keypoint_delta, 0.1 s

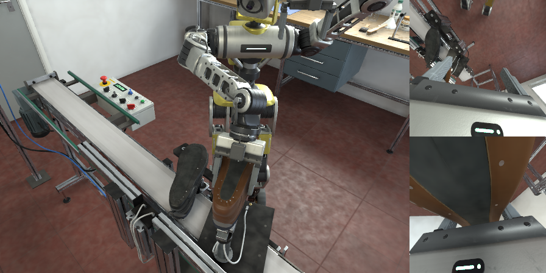R 74 538 445, -16 88 -45, 94 0 -33, 79. L 280 294 795, 0 100 0, 100 0 2, 110. Camera 842, 0 65 76, 100 -1 0

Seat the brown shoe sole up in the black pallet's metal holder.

R502499503509500497490500503 L501499502499501500499501500
